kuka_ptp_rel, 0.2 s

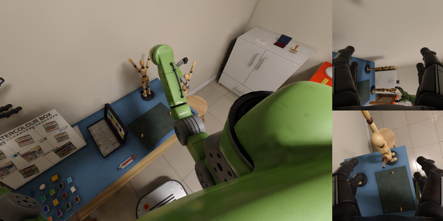R joints 8 -2 68 57 99 138 -71, 550 -381 1104, 13 -48 -87, -99 -1 -15, 116, tips 18 -66 147, 18 66 147, -18 66 147, -18 -66 147. L joints 34 8 73 27 99 -89 121, 695 330 1247, 80 -57 -19, -3 -35 94, 126, tips 19 74 147, 18 -74 146, -18 -74 147, -18 74 147. Torso joints 804. Base. Head -30 56. Camera 96 -35 1639, 48 -28 -83, -50 -87 0

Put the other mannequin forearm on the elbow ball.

R: PTP_REL {A1 -1.82, A2 -3.70, A3 -4.15, A4 4.56, A5 6.30, A6 -3.73, A7 2.69}
R: GRIP(99.8)
R: SET_thumb({thumb_x 0.0, thumb_y 3.7, thumb_z -0.9})
R: SET_index({index_x 0.0, index_y -5.9, index_z -0.8})
R: SET_middle({middle_x 0.0, middle_y -6.9, middle_z -0.8})
R: SET_ring({ring_x 0.0, ring_y 5.9, ring_z -0.8})
